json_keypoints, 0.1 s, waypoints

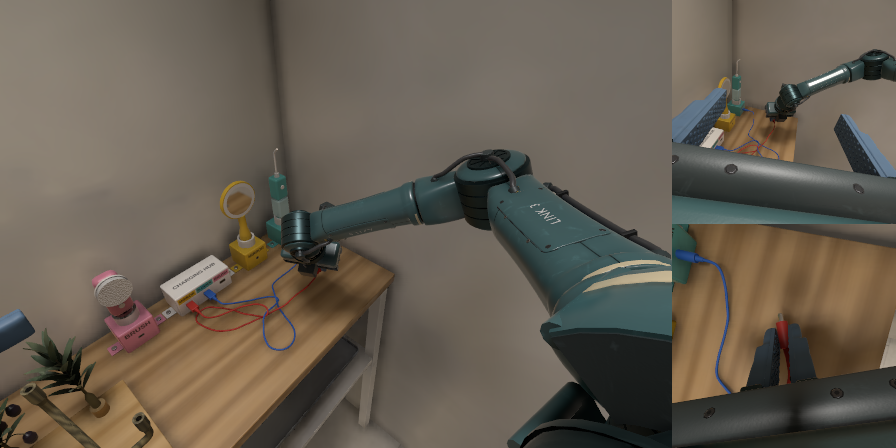R 578 -303 66, 37 -37 -85, -71 -70 -1, 11. L 396 98 392, 43 -90 -7, -90 -43 -4, 110. Base. Head -32 37. Camera 103 -47 587, 68 -43 -60, -53 -85 0
{"right": {"points": [533.8, -259.0, 168.6, 589.3, -292.7, 66.5, 567.5, -314.1, 66.3]}, "left": {"points": [344.3, 206.4, 400.7, 337.3, 70.5, 389.5, 454.6, 126.2, 395.3]}, "base": [0.0, 0.0, 0.000], "head": [-0.564, 0.643]}

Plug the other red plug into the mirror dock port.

{"right": {"points": [538.9, -257.6, 178.4, 595.5, -286.5, 76.1, 583.2, -302.7, 75.9]}, "left": {"points": [344.4, 206.4, 400.6, 337.4, 70.6, 389.4, 454.8, 126.3, 395.2]}, "base": [0.0, -0.1, 0.000]}
